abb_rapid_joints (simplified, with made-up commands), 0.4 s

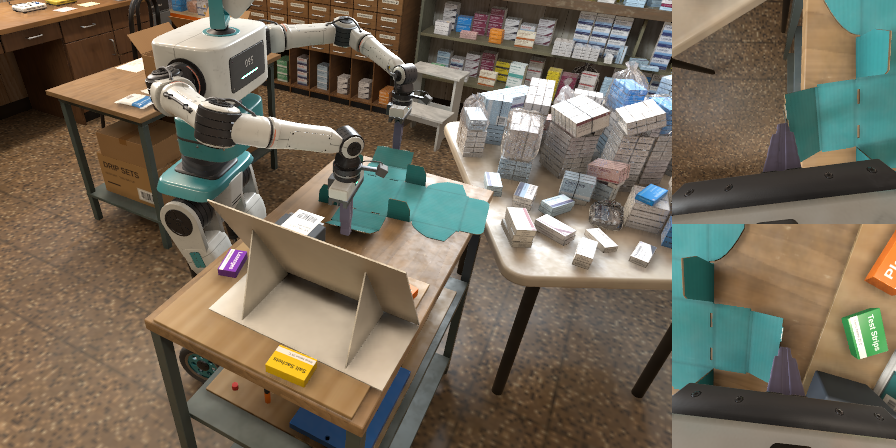R joints 99 40 -113 87 -80 71 -134, 517 -223 38, 0 6 -100, -3 -100 -6, 0. L joints 92 46 -105 81 -84 75 -147, 531 288 30, 0 -6 -100, -2 -100 6, 0. Torso joints 385. Base. Camera 819 -1246 811, -25 78 -58, 94 33 3
T_ROB_R: MoveAbsJ [98.8,40.0,-113.0,87.0,-79.6,70.7,-134.4], v10, fine, tool0;
T_ROB_R: g_MoveTo 0.0;
T_ROB_L: MoveAbsJ [92.2,46.3,-104.9,81.4,-83.6,75.2,-147.5], v10, fine, tool0;
T_ROB_L: g_MoveTo 0.0;
Set_torso [385.2];
Set_base [0.0,0.0,0.0];

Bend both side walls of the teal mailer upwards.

T_ROB_R: MoveAbsJ [96.2,43.6,-106.2,87.7,-71.6,66.4,-139.7], v150, fine, tool0;
T_ROB_L: MoveAbsJ [89.5,48.7,-98.4,80.8,-73.1,72.7,-153.1], v150, fine, tool0;
